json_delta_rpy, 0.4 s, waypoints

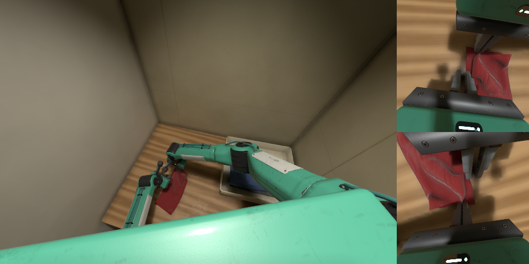R 542 52 25, -2 1 -100, 56 83 0, 2. L 500 122 17, 42 -32 -85, -61 -79 0, 11. Base. Head -9 52. Camera 129 -11 906, 61 -9 -79, -15 -99 0

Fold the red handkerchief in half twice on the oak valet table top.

{"right": {"position": {"x": 2.1, "y": -4.5, "z": -2.4}, "grip": 0.03}, "left": {"position": {"x": -0.3, "y": 0.3, "z": -1.9}, "rotation": {"roll": 0.2, "pitch": 0.1, "yaw": 0.0}}, "head": {"pan": 0.1, "tilt": 0.2}}
